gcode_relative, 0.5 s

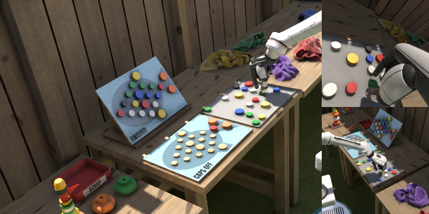R 609 10 870, 0 1 -100, 95 -33 0, 21, tips 21 37 176, 22 96 178, 9 62 105, -14 57 94, -30 56 84. Base. Camera -575 1289 1764, 75 -46 -47, -58 -80 -16

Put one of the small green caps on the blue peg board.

G91 G1 X2.3 Y-12.8 Z-4.2 A-0.1 B0.0 C-1.4 S20.9
